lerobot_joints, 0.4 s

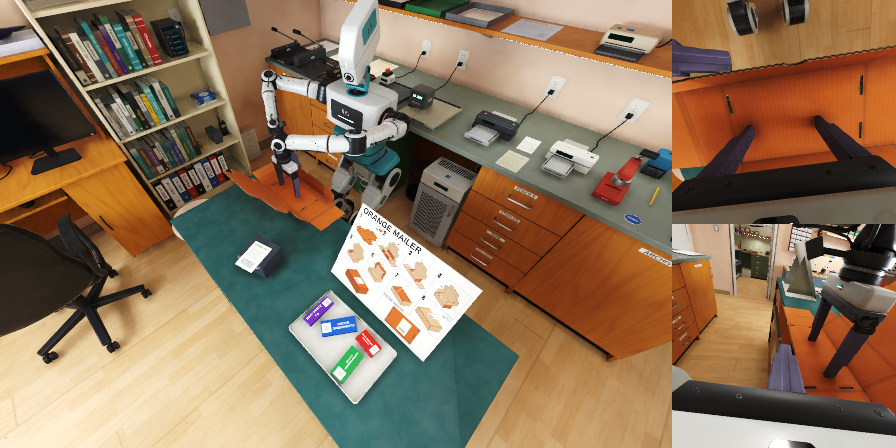R joints 108 62 -126 120 -5 20 -99, 426 -52 59, 20 91 -36, 98 -19 5, 0. L joints 102 4 -101 62 -75 87 -125, 535 1 15, 0 0 -100, 3 100 0, 110. Torso joints 260. Base. Camera 1071 855 920, -45 -46 -77, -70 72 -2
{"right_j1.pos": 108.0, "right_j2.pos": 62.1, "right_j3.pos": -126.4, "right_j4.pos": 120.3, "right_j5.pos": -4.7, "right_j6.pos": 20.4, "right_j7.pos": -99.4, "right_grip.pos": 0, "left_j1.pos": 101.7, "left_j2.pos": 3.6, "left_j3.pos": -100.8, "left_j4.pos": 61.8, "left_j5.pos": -75.0, "left_j6.pos": 86.7, "left_j7.pos": -125.3, "left_grip.pos": 86, "t1.pos": 260.1, "forward.pos": 0.0, "left.pos": 0.0, "turn_left.pos": 0.0}

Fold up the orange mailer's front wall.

{"right_j1.pos": 110.1, "right_j2.pos": 53.7, "right_j3.pos": -126.6, "right_j4.pos": 107.8, "right_j5.pos": -5.5, "right_j6.pos": 29.9, "right_j7.pos": -94.8, "right_grip.pos": 0, "left_j1.pos": 100.8, "left_j2.pos": 3.7, "left_j3.pos": -101.2, "left_j4.pos": 61.9, "left_j5.pos": -75.3, "left_j6.pos": 85.9, "left_j7.pos": -125.5, "left_grip.pos": 86, "t1.pos": 259.5, "forward.pos": 0.2, "left.pos": 0.0, "turn_left.pos": 0.0}
